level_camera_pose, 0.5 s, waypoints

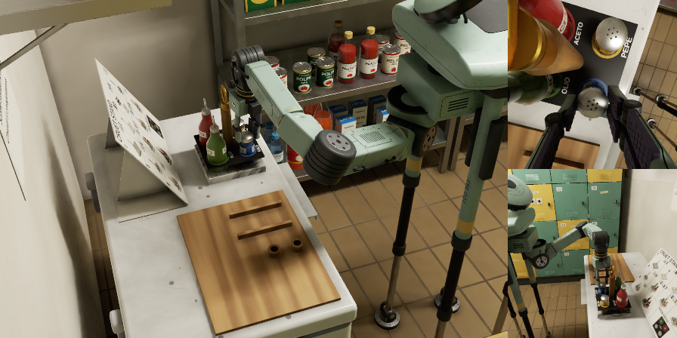R -65 1054 1429, -7 99 12, 84 0 55, 38. Camera 1181, -3 64 77, 100 4 0
R484763607493599512584500555038

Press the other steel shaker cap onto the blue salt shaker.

R484767608493599512584500554028
